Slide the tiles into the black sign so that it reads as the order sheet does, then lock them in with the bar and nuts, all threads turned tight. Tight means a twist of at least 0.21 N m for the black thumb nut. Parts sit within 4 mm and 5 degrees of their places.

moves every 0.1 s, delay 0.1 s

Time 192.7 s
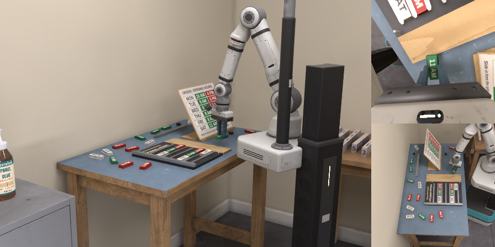C514 R541657800501600501432500573023e572513783

R480514457499482501500
R487518473499487501500
R493518488499491500500
R498512497
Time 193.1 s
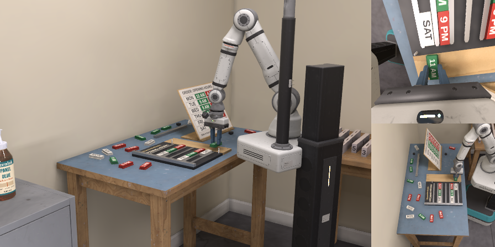C514 R535663788500600500418500557023e563517779

hold
R501500499500500501500
hold
R500500500
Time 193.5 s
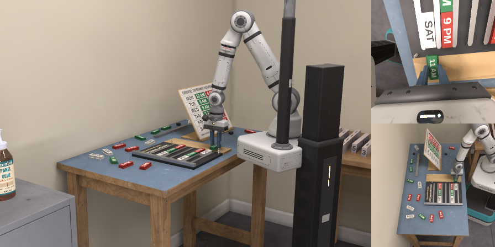C514 R535664788500600500417500556023e562517779

hold
R499501500
R499504499501500499500
R499506498
R498506497
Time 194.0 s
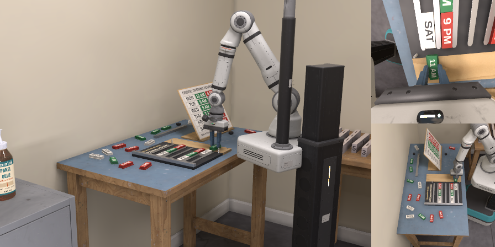C514 R535665788500600500417500556023e561518779

R497504496
R496503494
R495503492
R494503490
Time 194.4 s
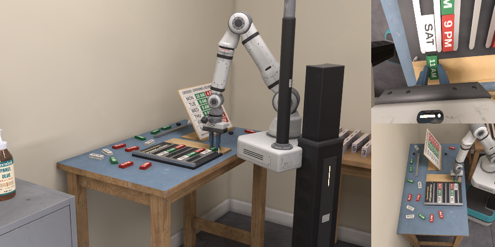C514 R534666786500600500417500556023e558519778

R492502488
R490502484499500500500
R488502482
R488501480
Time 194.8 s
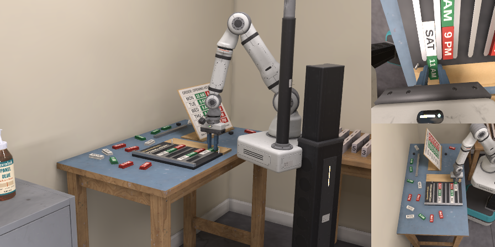C514 R531666782501600500418500557023e557519775

R487501480
R487501481
R489501483
R491501485
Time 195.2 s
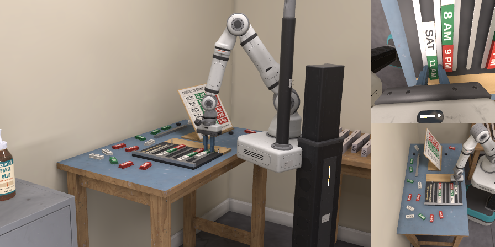C514 R525666774501600500417500556023e555520769

R493501489
hold
hold
hold
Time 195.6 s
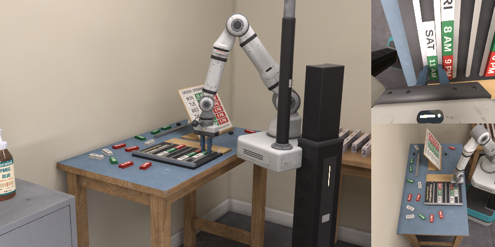C514 R523666770501600500417500556023e554521768

R500501499499500500510
R500501499499500500506
hold
hold
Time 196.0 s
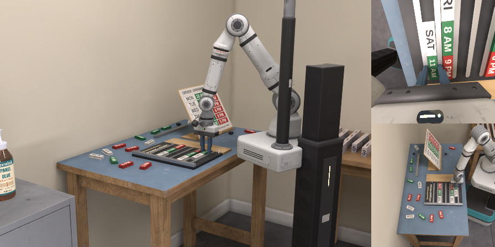C514 R523667770501600500417501556030e554521768

R500494500
R498485500
R486480494
R466483486
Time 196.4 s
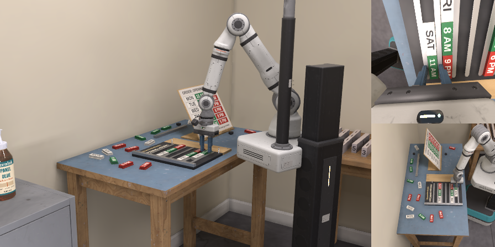C514 R522663770500600499417501556029e557518767

R448490479
R440496476
R438499475
R437500474500501501500
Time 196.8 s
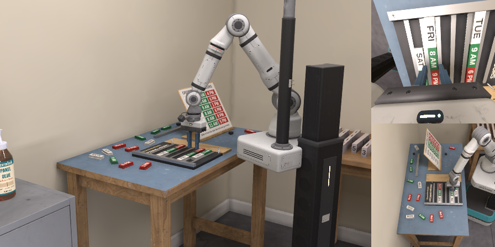C514 R505659763501600500418501557029e553521763

R436500474
R436500474
R436500474
R436500474
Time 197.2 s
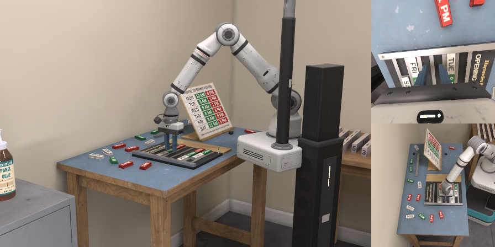C514 R476659752501600500418500557029e537535756

R436500475
R437500475
R441501476
R448502479
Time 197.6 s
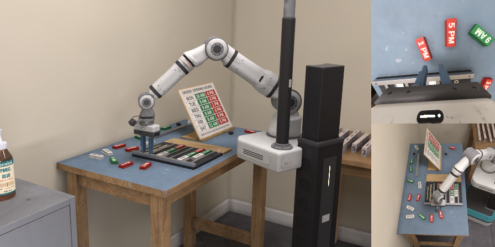C514 R453659743501600500418500557029e528547753

R459502483
R471503488
R483503493
R492502498
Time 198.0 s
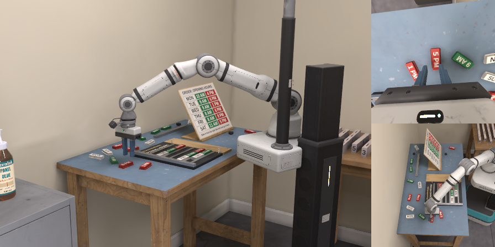C514 R436660736501600500418500557029e519564749

hold
hold
hold
R500503501500501500511
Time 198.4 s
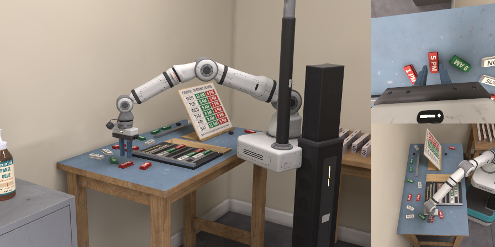C514 R434661736500600500418500557029e518566749

R500507502
R500512502
R500515502
R500515501
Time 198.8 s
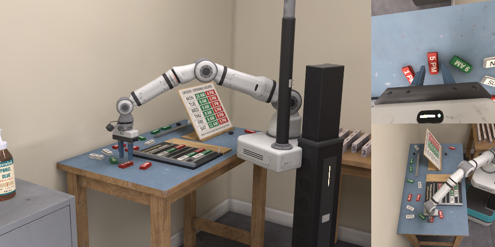C514 R434665737500600500419500558040e517569749

R500513500
R500509500
R500507500
hold
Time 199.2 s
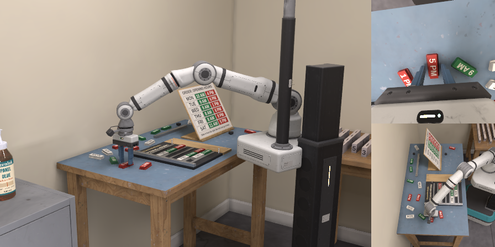C514 R433669737500600500419500558040e517571749

hold
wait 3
R500500500500500500460
hold
hold
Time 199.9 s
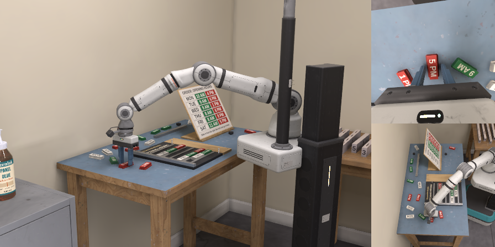C514 R433669737500600500419500558040e516571749

hold
hold
hold
R501494500
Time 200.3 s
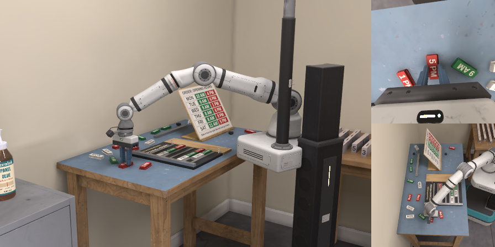C514 R433669737500600500419500558023e516571749

R501485500
R509476504
R524471512
R539474521
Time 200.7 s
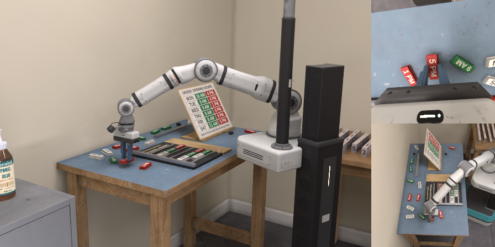C514 R437662739500600500419500558023e520562750

R551483527
R557493530500499499500
R560498531
R560499531
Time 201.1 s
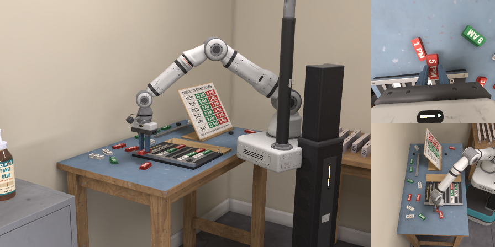C514 R459657750500600499418500557023e532541756

R560500532
R559500532
R559500532
R559499531
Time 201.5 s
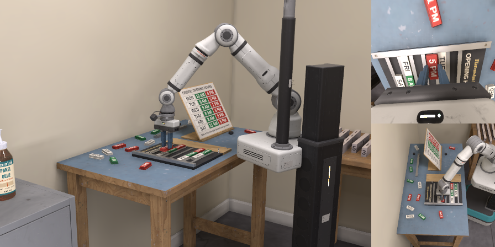C514 R484657762500600499418500557023e544528763

R559499531
R560500531
R560500531
R559500531501499500500
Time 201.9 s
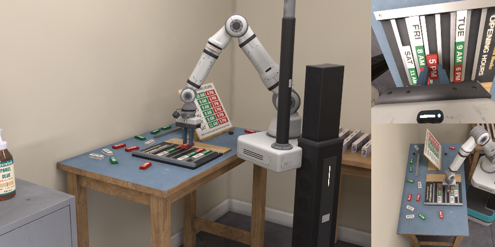C514 R508657774500600499418500557023e556519769

R558501531
R554505529
R546511525
R533515518
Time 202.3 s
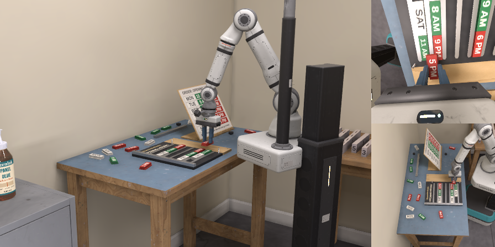C514 R530659785499600500417500556023e565515776

R519517511
R508514505
hold
R501501500
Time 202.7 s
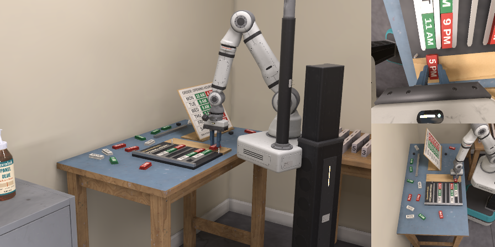C514 R535665788500600500417500556023e561517779

hold
hold
R499503500500500499500
R499505499
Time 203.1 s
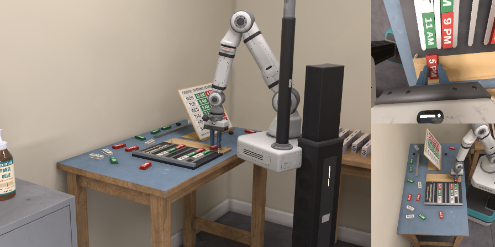C514 R535665788500600500417500556023e562517779

R499505498500500499500
R498504497
R497503496
R496502494
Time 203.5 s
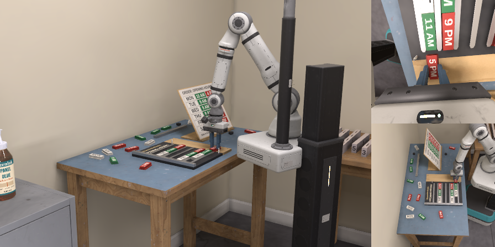C514 R535667787501600500417501556023e559519779

R494502491
R493502489
R491501486
R489501483
